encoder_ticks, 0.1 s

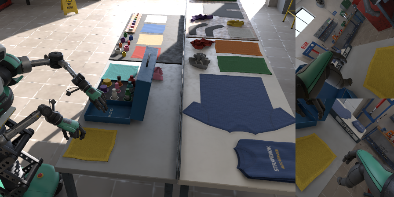R joints 87 52 -69 105 64 -73 37, 570 -164 1003, 0 0 -100, 97 25 0, 52, tips 15 14 124, 23 80 125, 6 80 125, -10 40 66, -21 39 59. L joints 87 47 -81 99 50 -39 24, 645 96 990, 43 -6 -90, -71 60 -38, 52, tips 15 -14 125, 23 -81 126, 6 -80 125, -10 -40 66, -21 -39 60. Torso joints 236. Base. Camera 1071 -1169 2002, -10 81 -58, 99 12 0
3035,2641,1257,3239,2781,1213,2474,52,15,14,124,23,80,125,6,80,125,-10,40,66,-21,39,59,3040,2588,1131,3174,2621,1606,2319,52,15,-14,125,23,-81,126,6,-80,125,-10,-40,66,-21,-39,60,236,0,0,2048

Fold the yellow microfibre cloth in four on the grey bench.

3037,2640,1258,3239,2782,1211,2474,51,15,13,124,23,81,125,6,80,125,-10,40,66,-21,39,59,3099,2571,1100,3165,2708,1476,2420,52,15,-13,125,23,-81,126,6,-80,125,-10,-40,66,-21,-39,59,235,0,0,2048
